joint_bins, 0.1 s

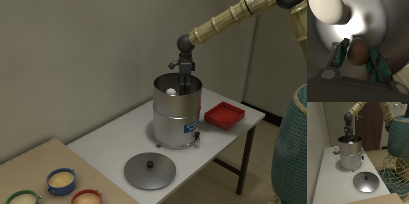R joints 152 -5 20 99 -6 -53 161, 714 -9 283, 0 -1 -100, 67 -74 0, 55. Torso joints 466. Camera -131 1209 1093, 56 -65 -52, -76 -65 1

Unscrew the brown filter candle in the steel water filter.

128 128 128 128 128 128 128 51 128
